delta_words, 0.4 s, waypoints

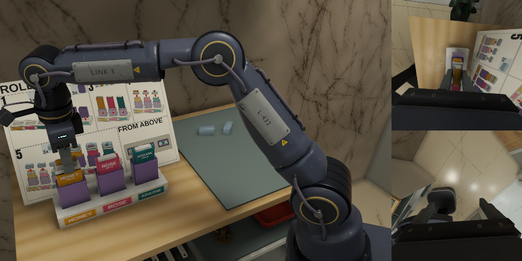R 850 339 690, 0 100 0, 96 0 -29, 110. L -270 449 552, -1 100 0, -47 -1 88, 23. Base. Camera 595, 2 54 84, 100 -3 0

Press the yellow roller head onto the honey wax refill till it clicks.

R right 0 L down 8 tipright 1 close 23 B500500500
